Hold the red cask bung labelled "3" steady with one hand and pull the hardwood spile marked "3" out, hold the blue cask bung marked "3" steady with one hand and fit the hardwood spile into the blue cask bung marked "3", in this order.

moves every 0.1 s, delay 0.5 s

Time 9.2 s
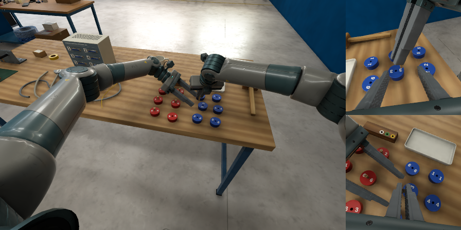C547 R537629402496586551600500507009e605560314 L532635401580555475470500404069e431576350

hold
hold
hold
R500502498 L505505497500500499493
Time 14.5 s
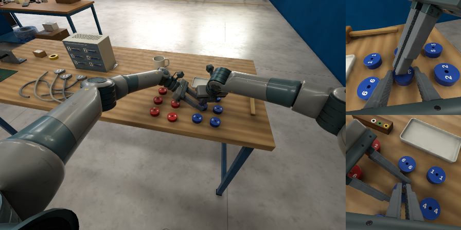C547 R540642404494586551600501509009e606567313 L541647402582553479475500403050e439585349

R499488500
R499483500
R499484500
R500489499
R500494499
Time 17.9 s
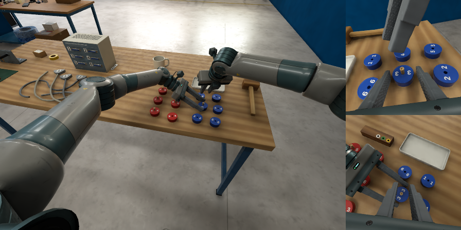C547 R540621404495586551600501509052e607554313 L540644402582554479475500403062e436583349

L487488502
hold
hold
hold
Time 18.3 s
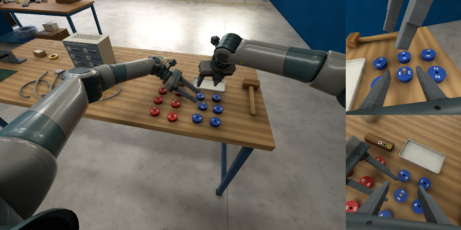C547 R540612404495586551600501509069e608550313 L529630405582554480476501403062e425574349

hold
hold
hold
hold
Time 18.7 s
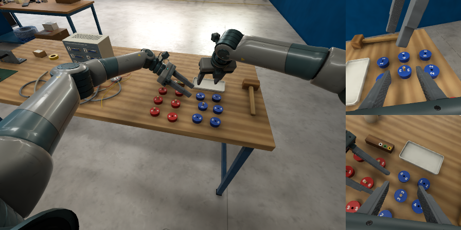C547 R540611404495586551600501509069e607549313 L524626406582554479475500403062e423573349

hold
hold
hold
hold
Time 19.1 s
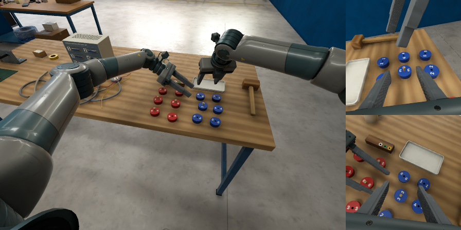C547 R540611404495586551600501509069e608549313 L524625406582554479475500403062e423573349

hold
hold
hold
hold
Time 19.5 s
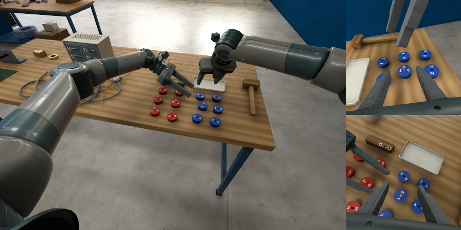C547 R540611404495586551600501509069e607549313 L524625406582554479475500403062e423573349

done
